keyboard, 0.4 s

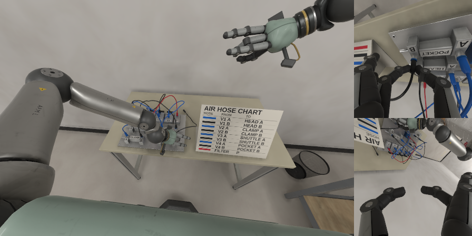R 195 169 411, -73 62 27, -65 -54 -53, 30, tips 0 -24 129, 23 100 131, 0 23 131, -23 102 129. L -18 612 374, 30 84 45, -90 9 43, 6, tips 0 12 144, 23 -77 145, 0 -11 145, -23 -87 141. Base. Head 6 49. Camera 1554, 0 76 65, 100 0 0

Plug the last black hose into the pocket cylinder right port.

L> r2 x6
